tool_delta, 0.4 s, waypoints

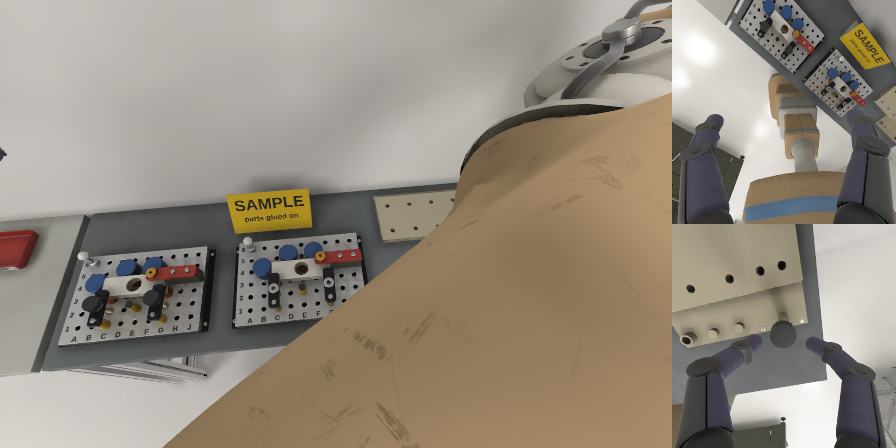R 452 624 341, 0 100 -1, 99 0 -16, 46, tips 0 -31 146, 0 31 146. L -346 197 129, 0 100 0, 66 0 75, 126, tips 0 75 146, 0 -74 147. Base. Head -49 60. Camera 723, 0 87 50, 100 0 0

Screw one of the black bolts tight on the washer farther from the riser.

R500499524500500500501t500500500i500501500 L500500500500500500500
